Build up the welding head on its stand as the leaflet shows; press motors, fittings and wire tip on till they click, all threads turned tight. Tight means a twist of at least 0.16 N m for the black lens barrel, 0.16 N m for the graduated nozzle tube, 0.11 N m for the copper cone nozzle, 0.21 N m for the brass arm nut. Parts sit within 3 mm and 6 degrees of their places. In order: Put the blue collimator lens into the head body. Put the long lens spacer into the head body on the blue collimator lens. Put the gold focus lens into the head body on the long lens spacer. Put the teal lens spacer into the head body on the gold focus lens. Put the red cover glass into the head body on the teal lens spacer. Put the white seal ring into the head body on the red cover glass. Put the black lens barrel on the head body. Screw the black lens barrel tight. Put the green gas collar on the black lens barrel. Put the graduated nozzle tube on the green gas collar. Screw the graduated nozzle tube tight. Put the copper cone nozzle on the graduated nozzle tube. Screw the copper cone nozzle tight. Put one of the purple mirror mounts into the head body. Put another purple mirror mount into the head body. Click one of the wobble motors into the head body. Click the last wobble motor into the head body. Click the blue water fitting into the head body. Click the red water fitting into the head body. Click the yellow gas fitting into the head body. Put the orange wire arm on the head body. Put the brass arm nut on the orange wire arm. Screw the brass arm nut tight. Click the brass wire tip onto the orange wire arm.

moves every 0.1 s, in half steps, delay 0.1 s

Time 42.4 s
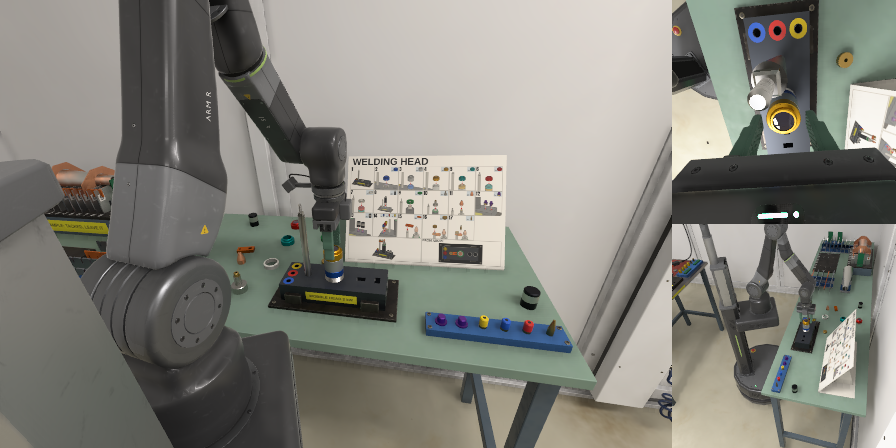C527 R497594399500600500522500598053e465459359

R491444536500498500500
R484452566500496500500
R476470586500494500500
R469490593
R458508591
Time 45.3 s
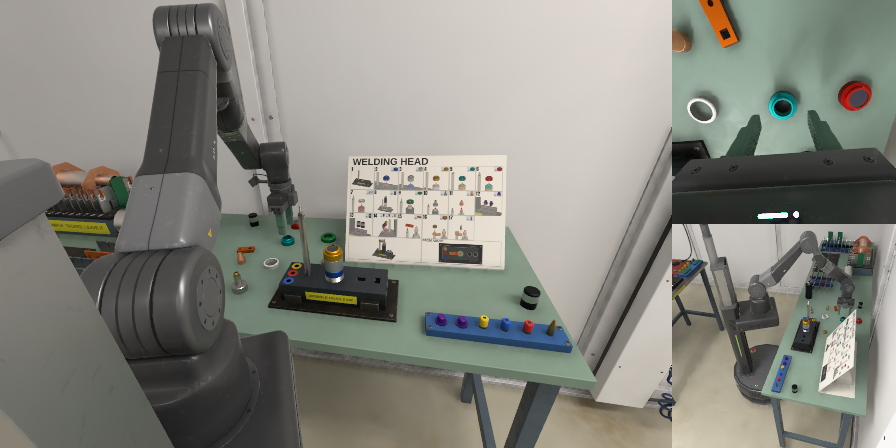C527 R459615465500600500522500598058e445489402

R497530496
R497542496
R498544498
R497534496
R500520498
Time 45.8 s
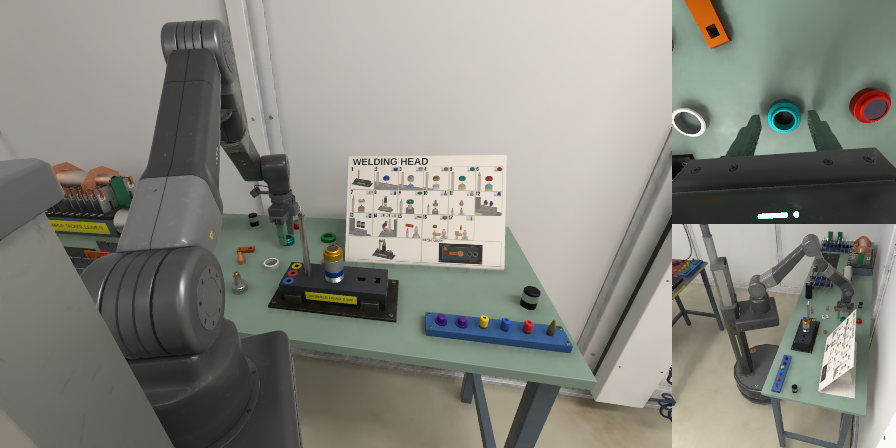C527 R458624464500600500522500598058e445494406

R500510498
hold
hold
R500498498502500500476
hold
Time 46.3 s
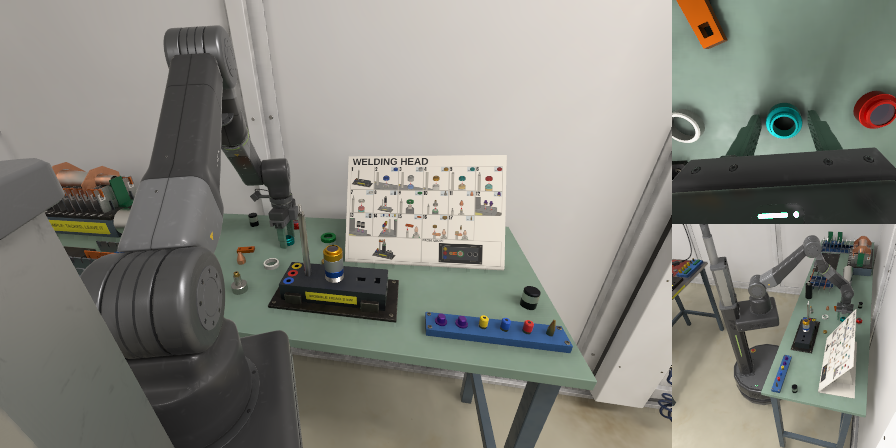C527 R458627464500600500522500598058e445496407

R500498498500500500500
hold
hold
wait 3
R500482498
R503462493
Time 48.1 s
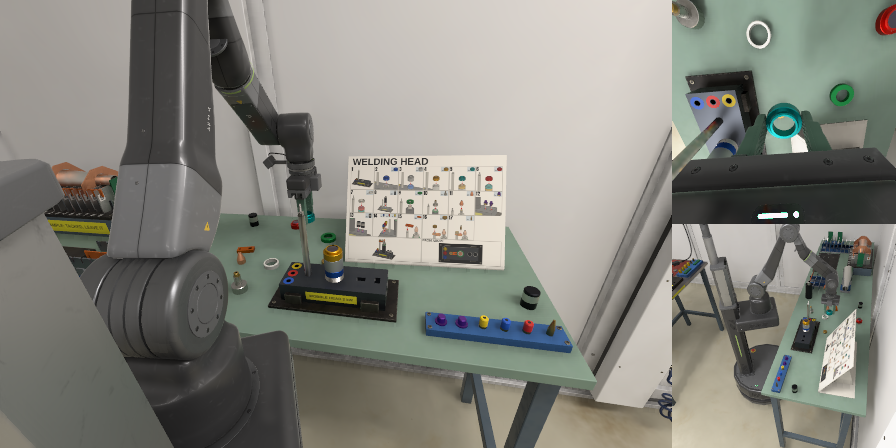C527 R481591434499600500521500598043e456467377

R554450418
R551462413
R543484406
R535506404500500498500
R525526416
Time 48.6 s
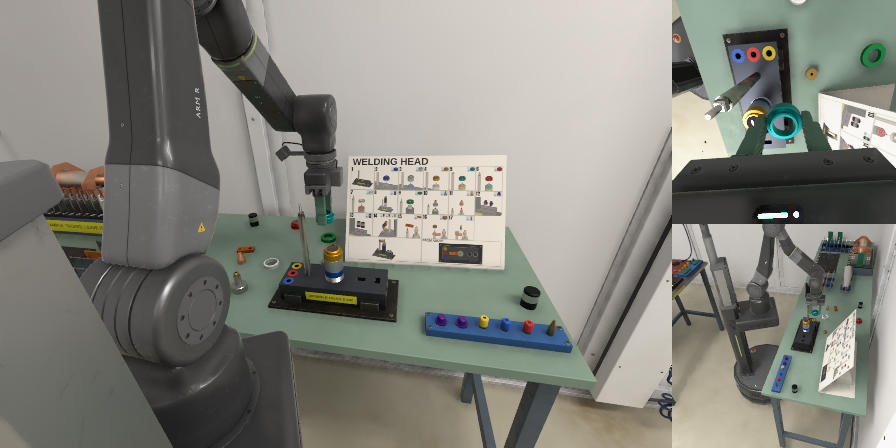C527 R494582410499600500521500598043e460457357

R516538436
R507538464
R502528487500502500500
hold
R498502498
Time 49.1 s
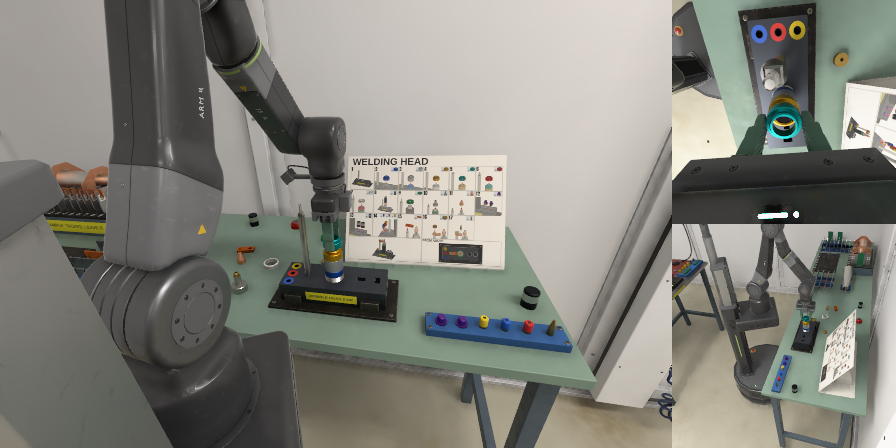C527 R497591398500600500522500598043e463457355

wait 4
R498500500
hold
hold
hold
R498504498
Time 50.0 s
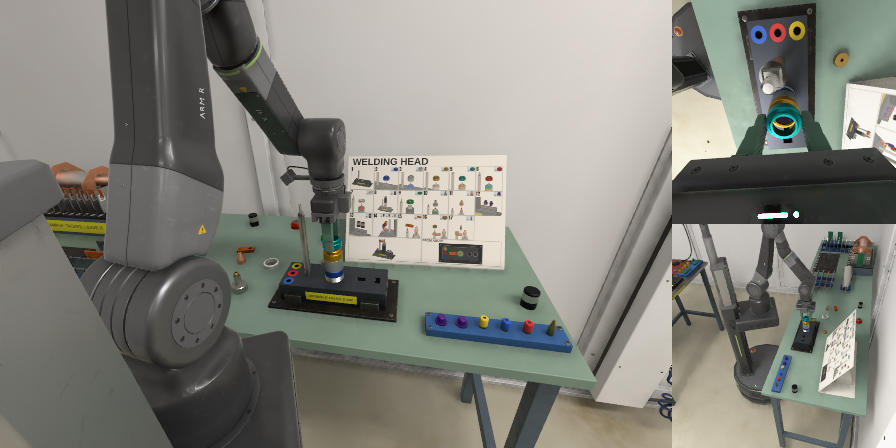C527 R497591399500600500522500598043e463457356

R498508498
R500510498
R500510498
R500508498
R498508498
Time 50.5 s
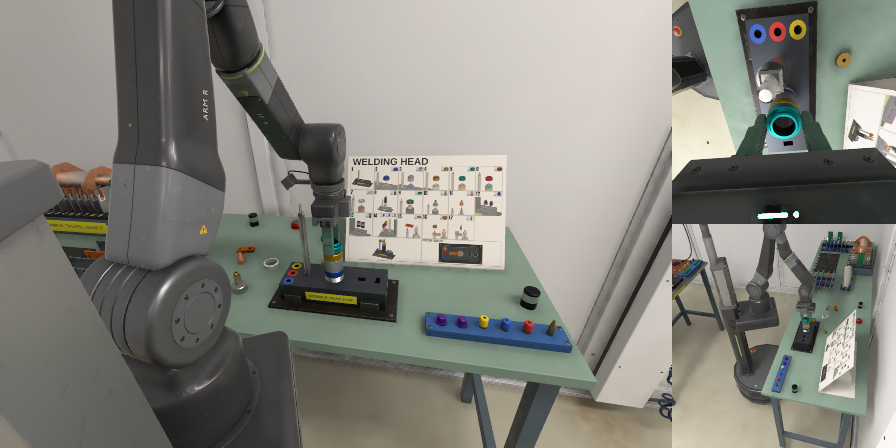C527 R497594399500600500522500598043e464458358

hold
hold
hold
R500502500500500500510
hold
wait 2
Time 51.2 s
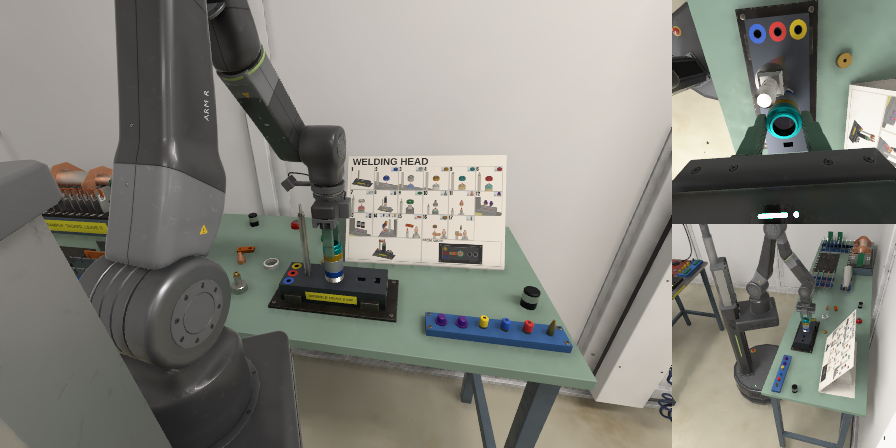C527 R497595399500600500522500598053e464459359

hold
R498498498
R498490498
R498476498
R498462502
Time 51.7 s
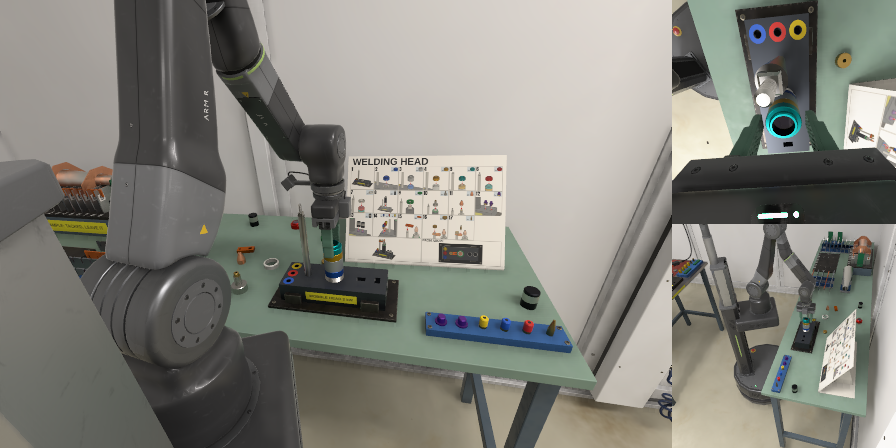C527 R496593399500600500522500598053e464459358

R496450509
R490452534500498500505
R484464568500494500500
R479480592500494500500
R472496601500494500500
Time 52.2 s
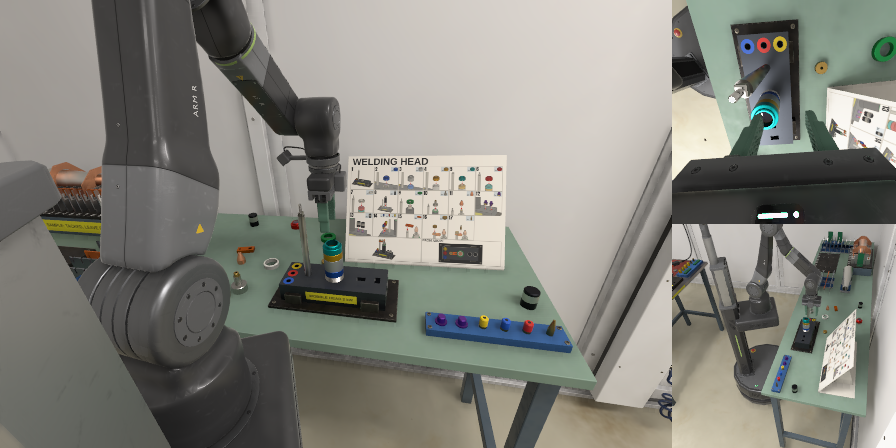C527 R494582410500600500519500598055e461456354

R469508602
R466516600500498500500
R463522597
R461530593
R458534589502502500500
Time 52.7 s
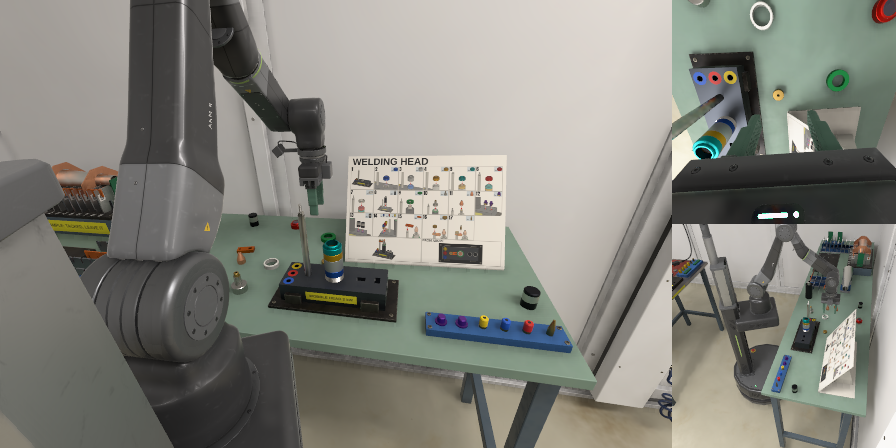C527 R486586438500600499517501599058e459465373

R458536589502504500500
R458538589
R458538587502502502500
R458536587502502502500
R458536589502504500500
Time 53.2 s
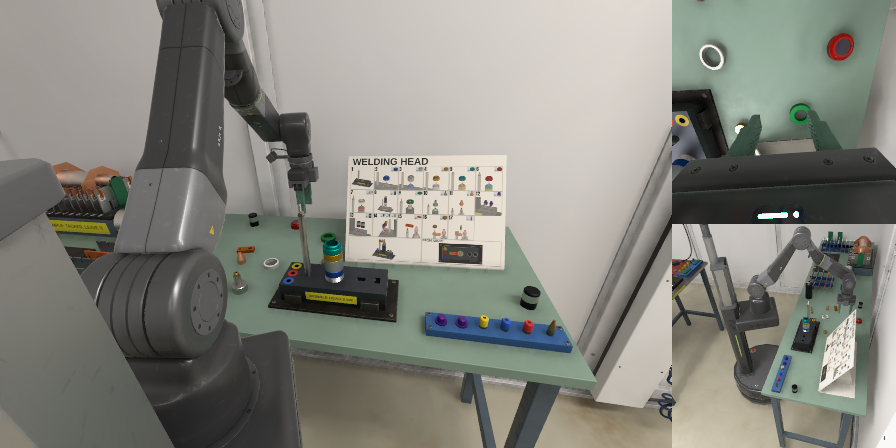C527 R475597464500600500519500598058e455479392

R458538587
R459542585
R464544576502502502500
R469544563
R481538540
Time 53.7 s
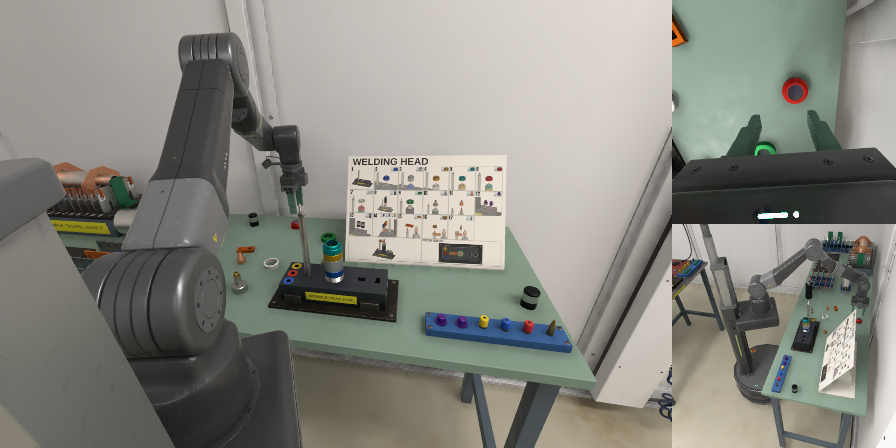C527 R465609487500600500522500598058e449498409

R491530518
R497518505
hold
hold
hold
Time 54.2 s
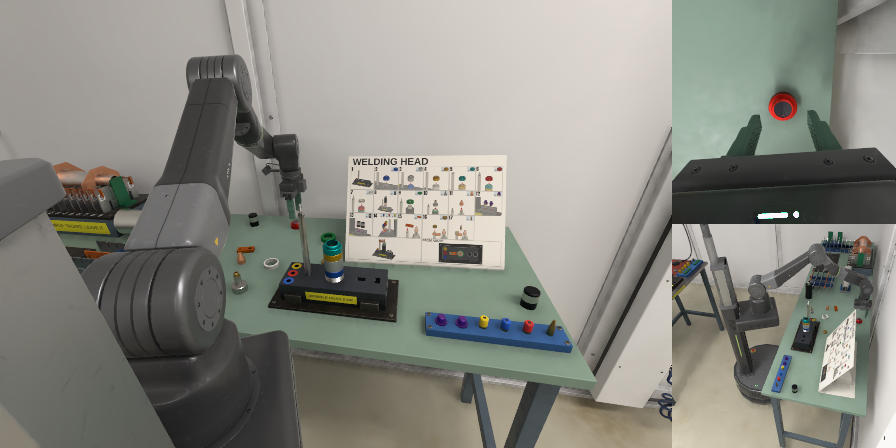C527 R463615492500600500522500598058e448507414

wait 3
R499496496
hold
R500498498
hold
R500502498
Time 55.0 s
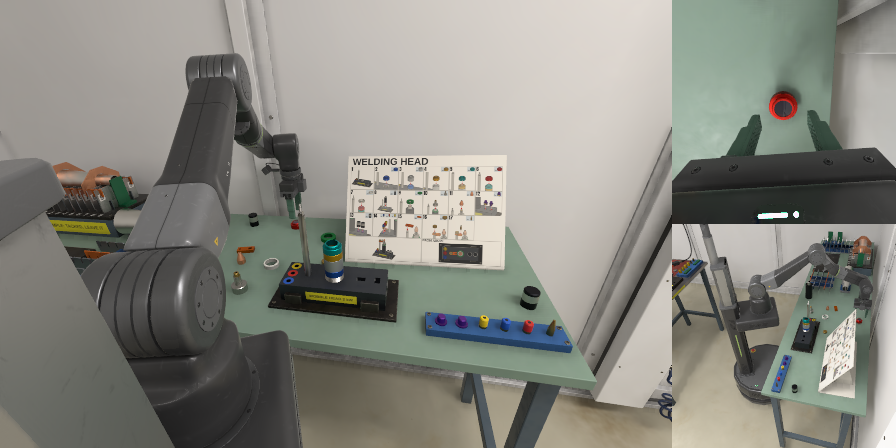C527 R463615491500600500522500598058e448506414

R500514498
R498528498
R498540498
R498544498
R500536498
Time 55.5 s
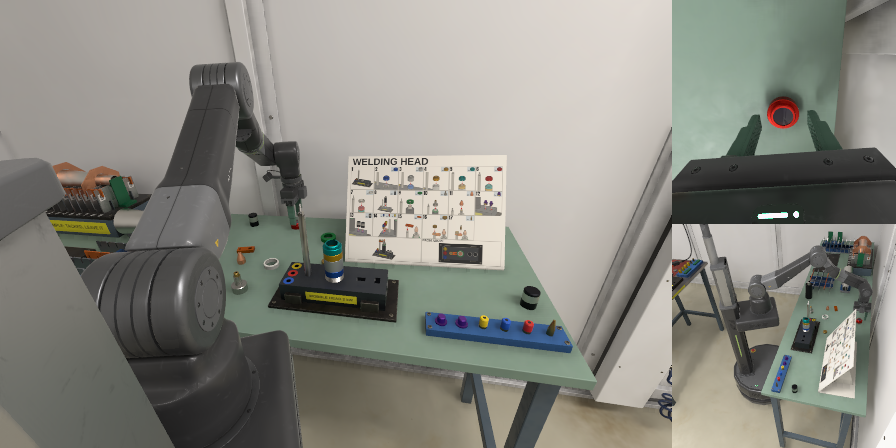C527 R463622491500600500522500598058e448510416

R500522498
R500508498
hold
R500498498500500500477
hold
hold
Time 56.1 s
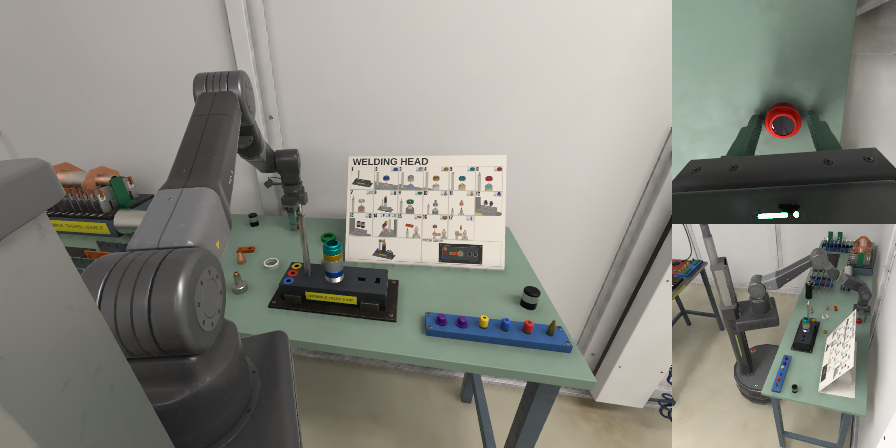C527 R463627492500600500522500598058e448513417

hold
hold
hold
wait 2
R499484496
R500466492
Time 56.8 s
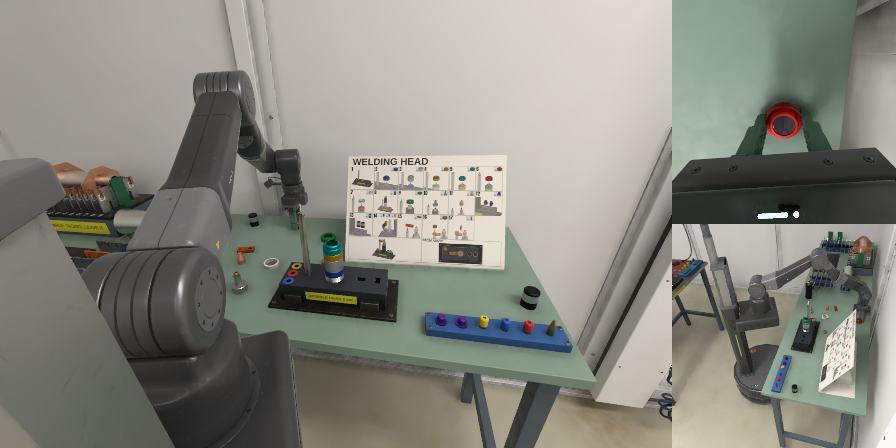C527 R463626491500600500522500598043e448513417

R509450474
R521442449500502498500
R530440431
R533444418
R536448414
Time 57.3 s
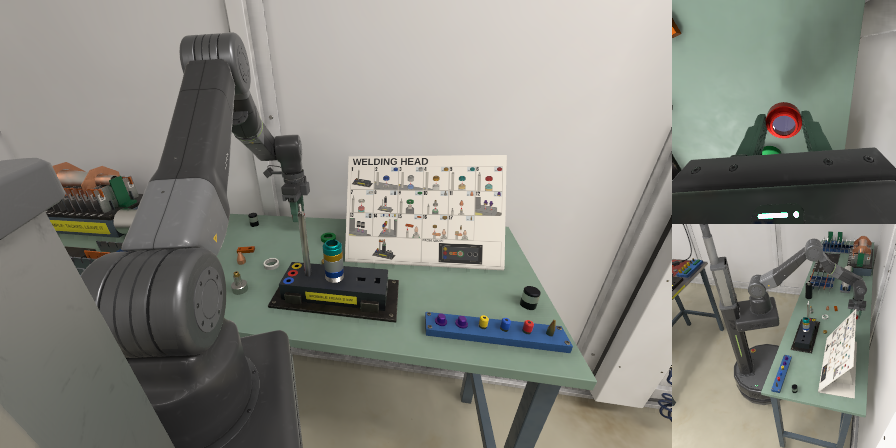C527 R468612479500600501522499597043e450499409

R536450414498502500500
R538452411
R538452411
R536452412
R536454412
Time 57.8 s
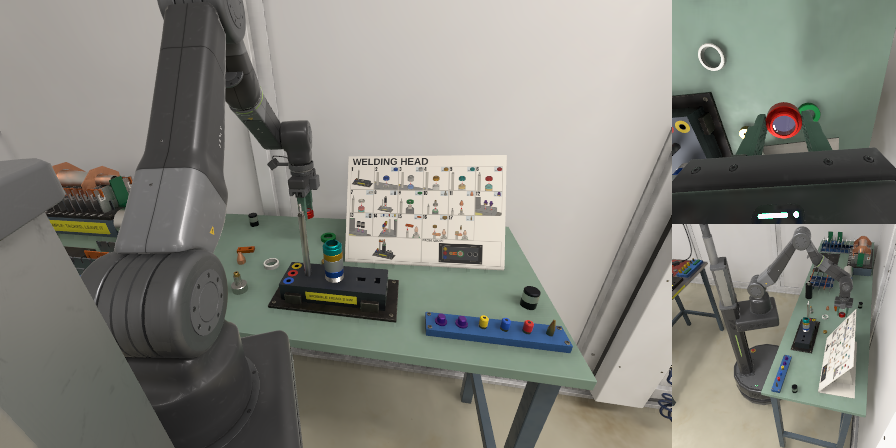C527 R478599455500600500523500597043e455479392

R536454410
R536452410
R536454410
R534456410500498500500
R533458408
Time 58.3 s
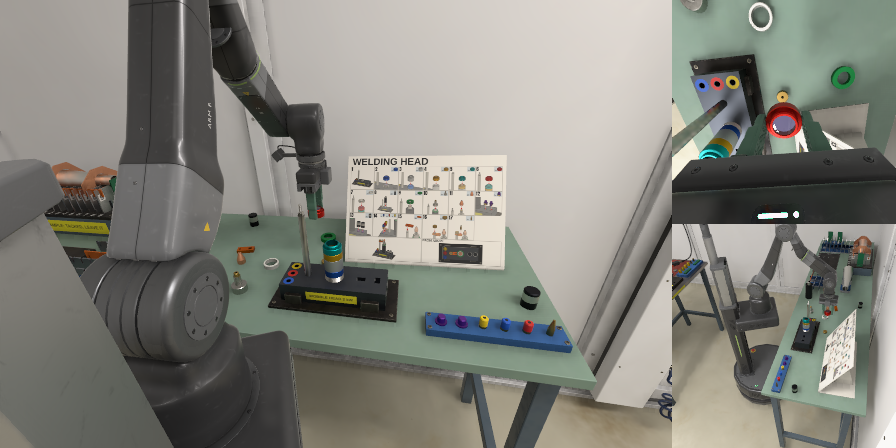C527 R487587430500600501523500597043e459464372

R535464406
R533478404
R529494405
R521514421
R515530440
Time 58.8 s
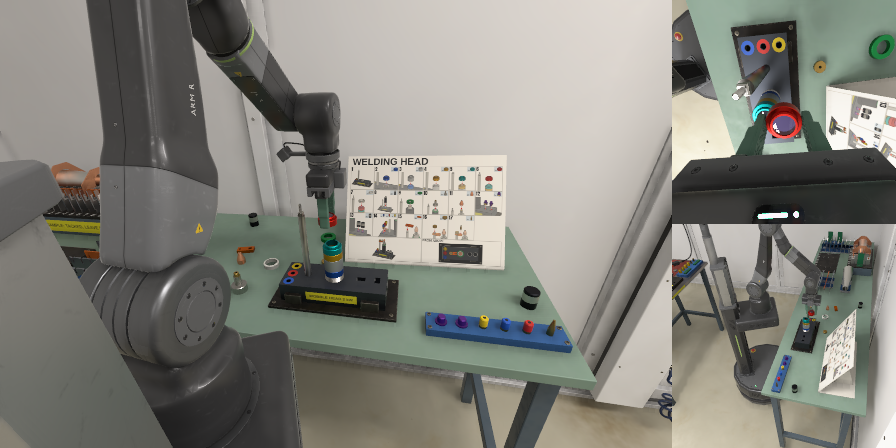C527 R495581405500600501522499597043e460456352

R508530468
R502524487
hold
hold
R498500500
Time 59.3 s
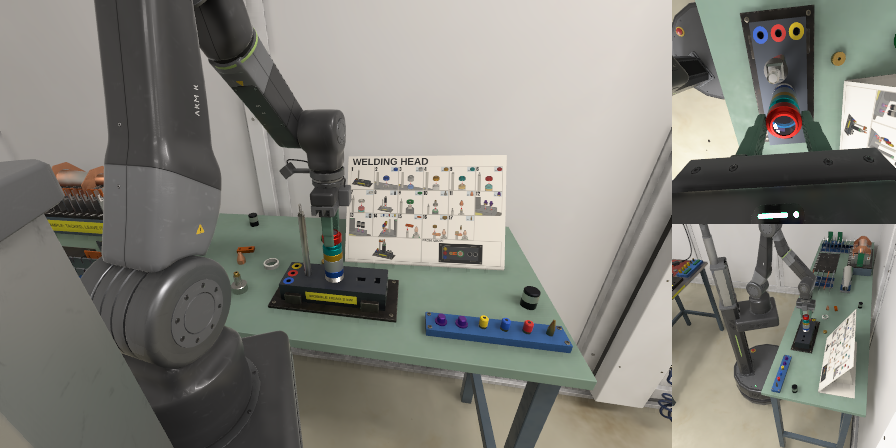C527 R497587398500600500522500597043e462456352

hold
hold
R498502498
R498508498
R500512500
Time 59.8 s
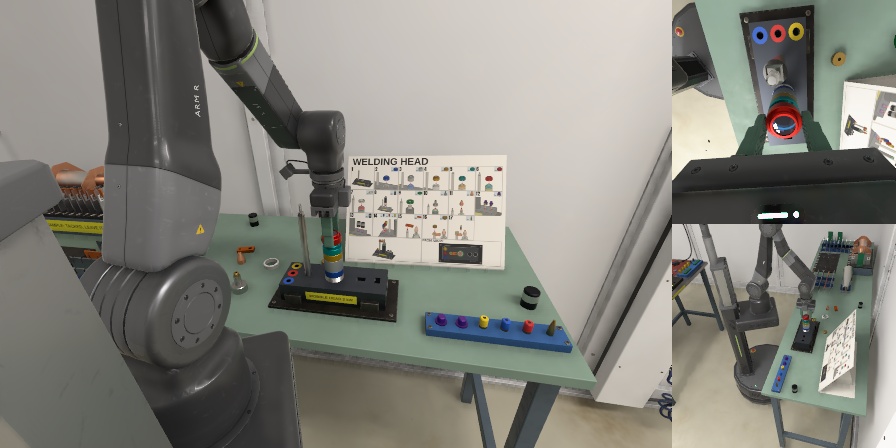C527 R497588398500600500522500597043e462456353

R500512500
R498510498
R498508498
hold
hold
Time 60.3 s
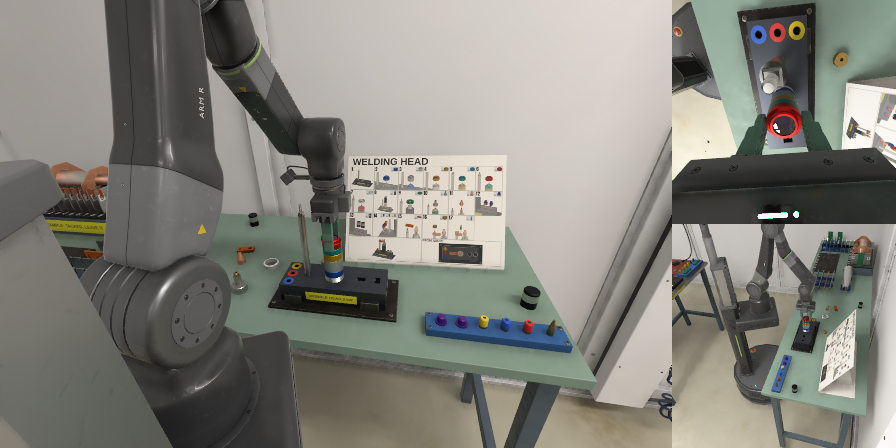C527 R497591399500600500522500597043e463457355

R500502498500500500510
hold
hold
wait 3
R498492500
R498478500
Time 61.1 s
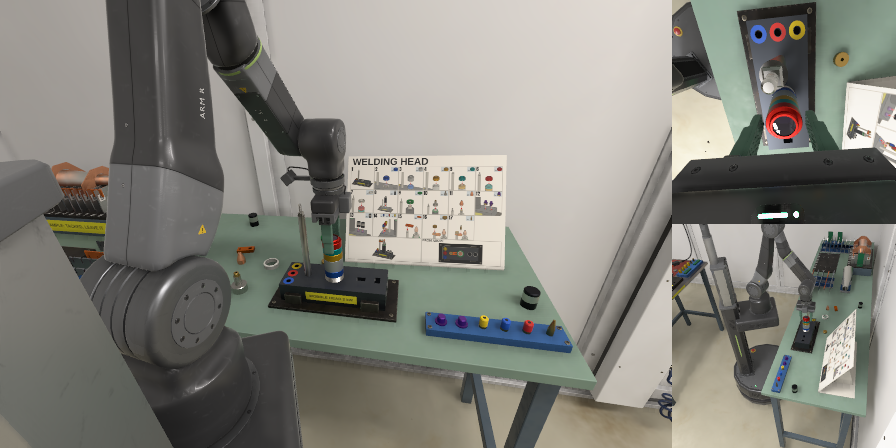C527 R497591399500600500522500597053e463457356

R496464499
R492452500
R472454503500504500505
R440464507500510500500
R417482516498512500500
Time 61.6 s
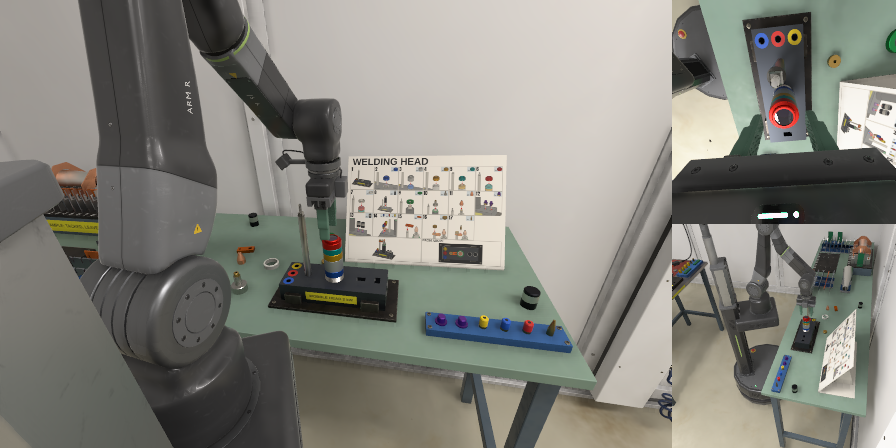C527 R494582399500600501524499597053e459454347

R407500524500512500500
R409518534500508500500
R419536544
R431548554500496502500
R438556559500494502500
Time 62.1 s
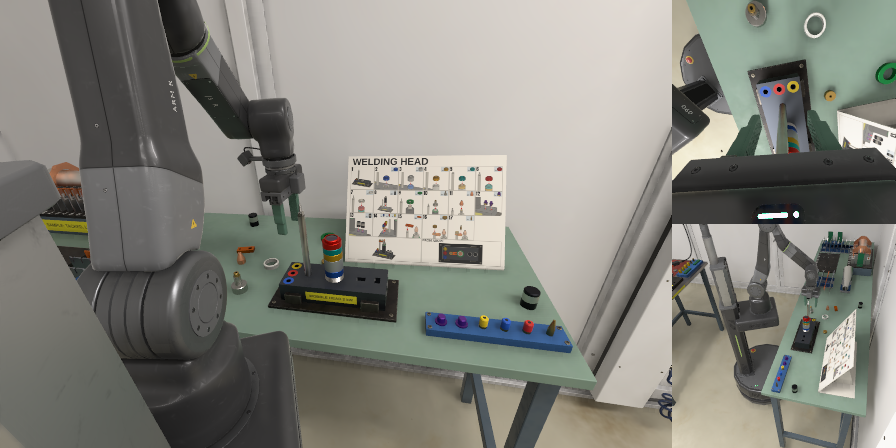C527 R471583408501600500531500595058e451455351

R445560561500492502500
R451564562500490502500
R457568561502492502500
R460572557502494500500
R466570547
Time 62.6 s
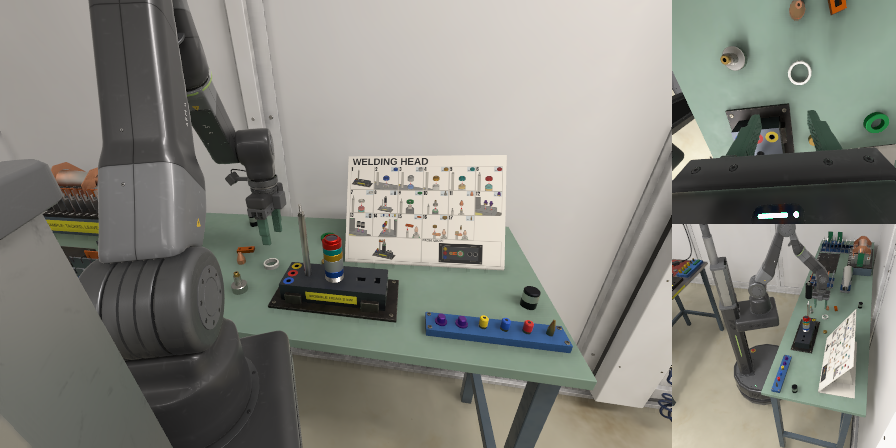C527 R457600425500600500524500597058e445465374

R474564534500496502500
R485550519
R495534507
R498518500502500500500
hold
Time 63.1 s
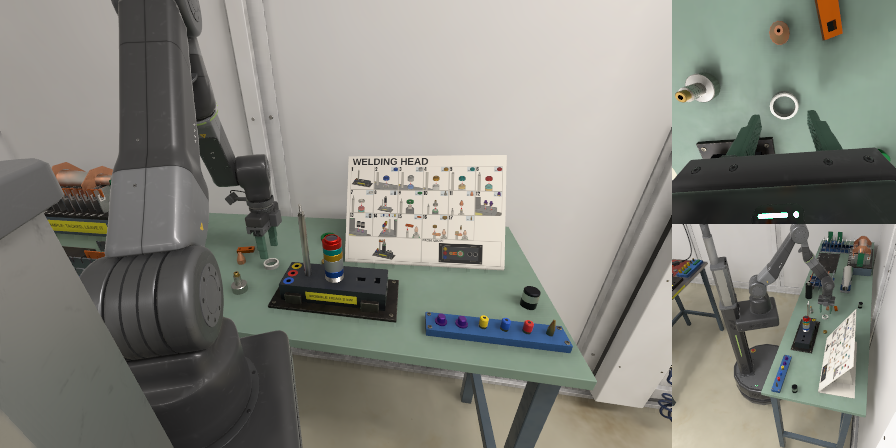C527 R451616433500600499522501598058e440476389

R500500498
hold
hold
R500512498
R500526498
R500536500
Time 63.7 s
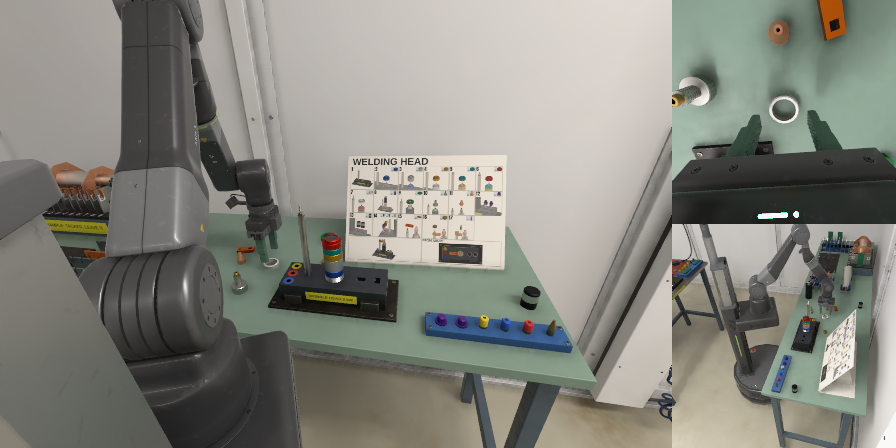C527 R451619433500600500522500598058e440478391

R500538498
R500528498
R500516498
R500506500
R500502498
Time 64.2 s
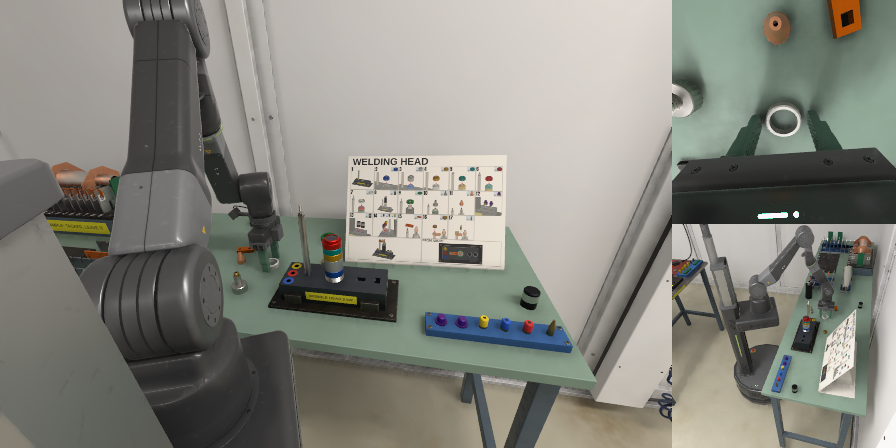C527 R451626434500600500522500598058e439483396

hold
R500498498500500500477
hold
hold
hold
hold
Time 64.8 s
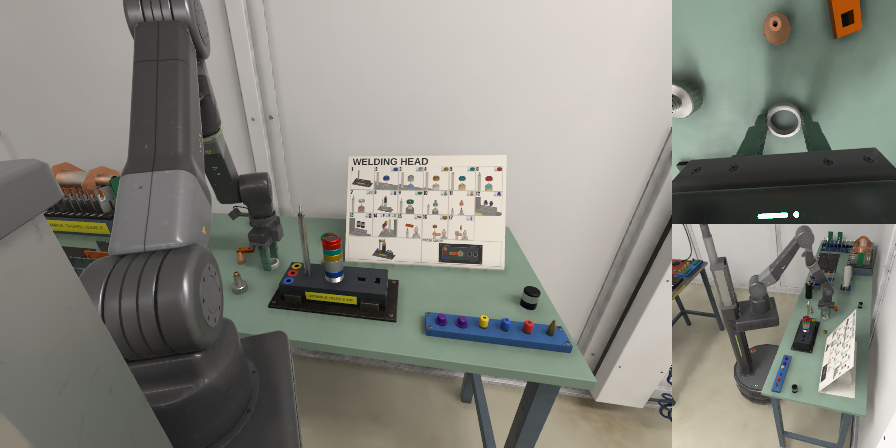C527 R450627434500600500522500598042e439484397

hold
R500500498500500500492
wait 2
R502486498
R504468497
R517446495500498500500
R537428493500496500500
R553422490500496500500
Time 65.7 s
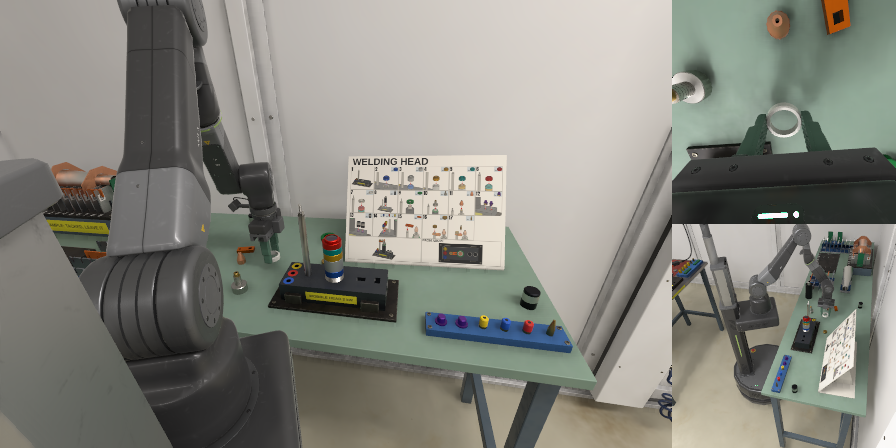C527 R453618433500600500521500598042e441479392

R561422486500494500500
R565424488500492500500
R568424485500492498500
R570426481500494498500
R568430475500496500500
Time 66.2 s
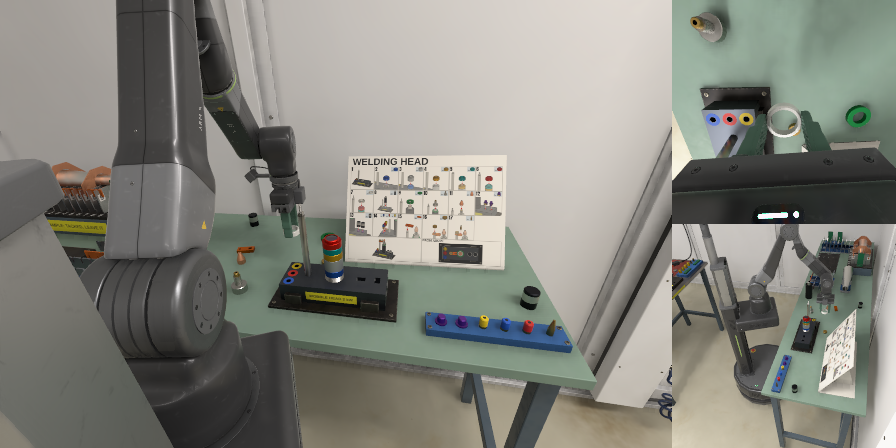C527 R471597429500600500514500599042e451466376

R567432469
R568434463
R566442449500502498500
R559454436500504498500
R546474420500508498500
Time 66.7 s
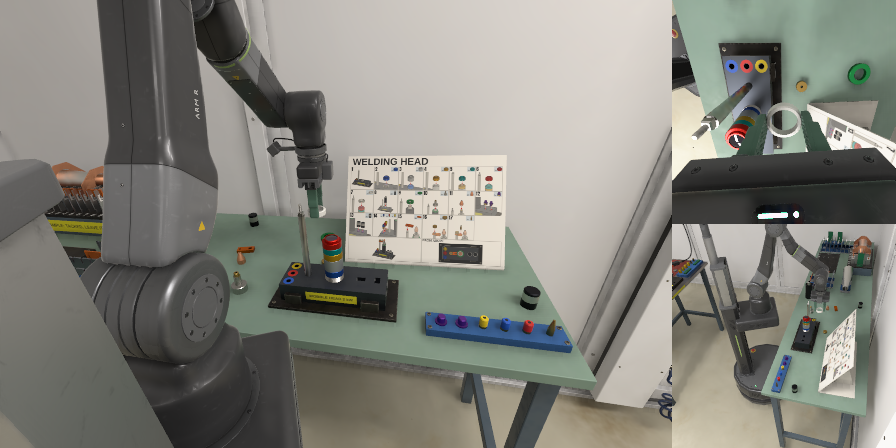C527 R489579418500600501514499599042e458458359

R534494412498510500500
R522516424498510500500
R514530444500508498500
R507530470
R502522489
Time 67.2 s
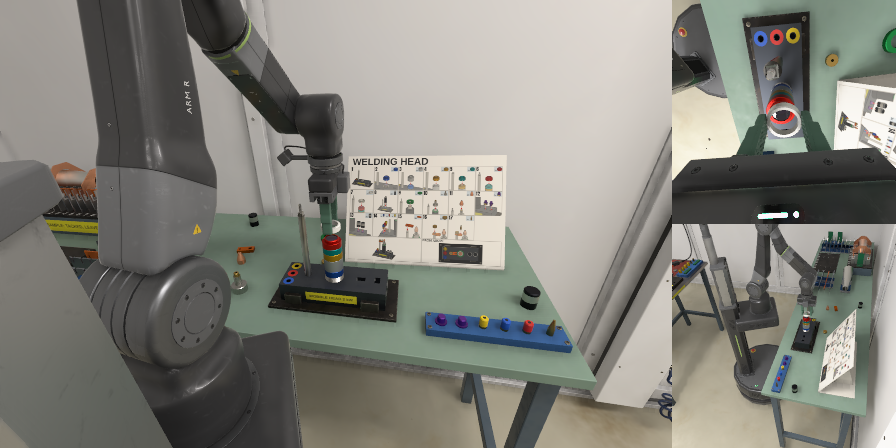C527 R496582399500600500522500598042e460455348

R500512498
hold
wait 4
R498500500
hold
hold
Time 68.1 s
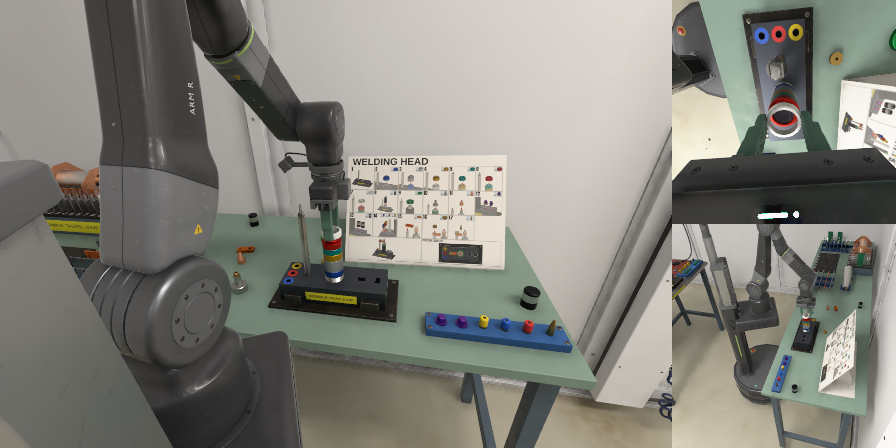C527 R497584399500600500522500598042e461455350

hold
R498504498
R498508498
R498510498
R500510498
R500510498
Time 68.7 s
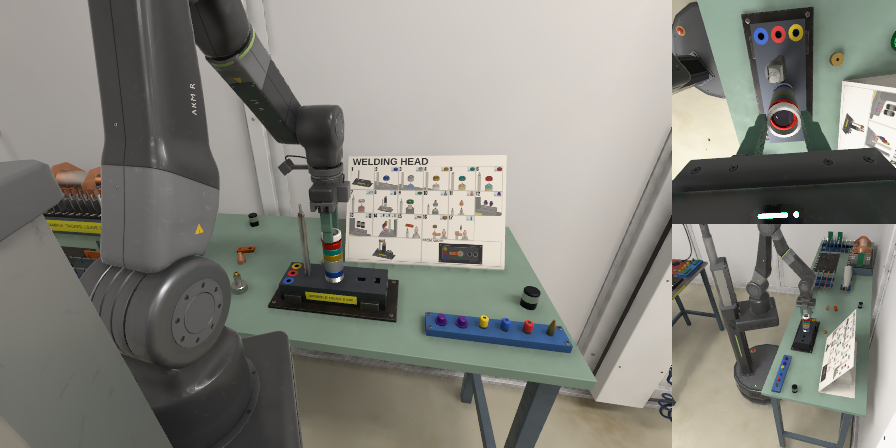C527 R496586399500600500522500598042e461456351

R500508498
hold
hold
R498502500500500500511
hold
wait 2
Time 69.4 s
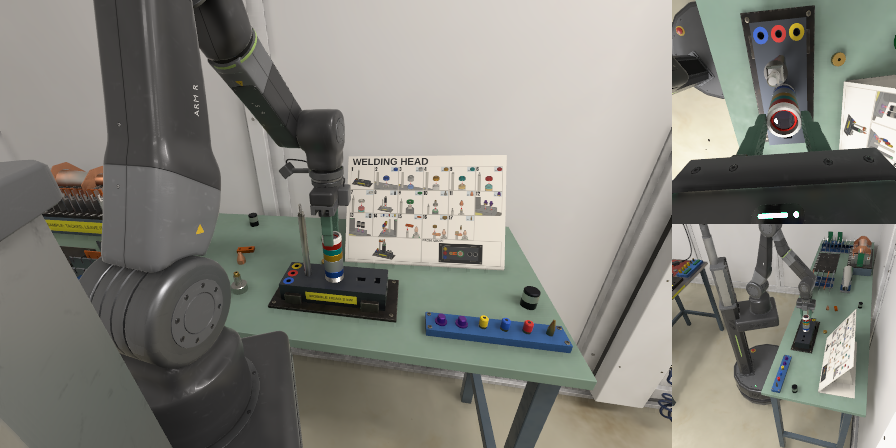C527 R497587399500600500522500598042e462456352

hold
hold
R500490498
R500476498
R494456499500498500489
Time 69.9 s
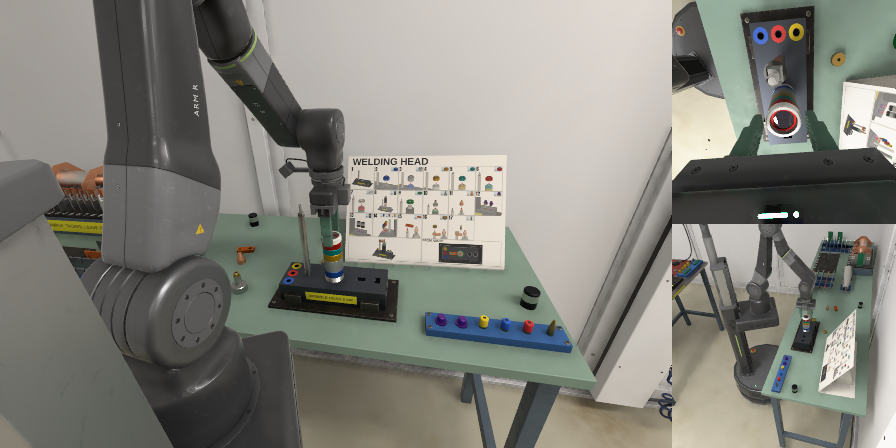C527 R497586399500600500522500598053e462456352

R482434503500496500500
R467420506500492500500
R447416512500488500500
R427428514500484500500
R413446513500480500500
